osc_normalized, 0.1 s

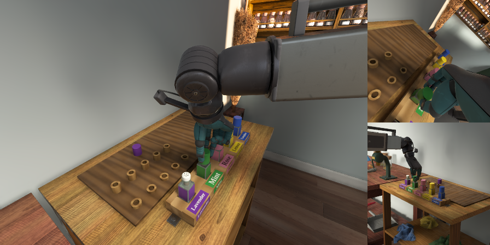R 637 104 98, 1 14 -99, 1 -99 -14, 23, tips 15 25 122, 23 64 123, 6 62 123, -8 29 65, -17 31 57. Camera 498 428 367, 47 -75 -46, -85 -52 -2

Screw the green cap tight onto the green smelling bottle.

[0.000, 0.003, -0.001, 0.002, -0.006, -0.332, 0.82, 0.000, 0.000, 0.000, 0.000, 0.000, 0.000, 0.000, 0.000, 0.000, 0.000, 0.000, 0.000, 0.000, 0.000, 0.000]
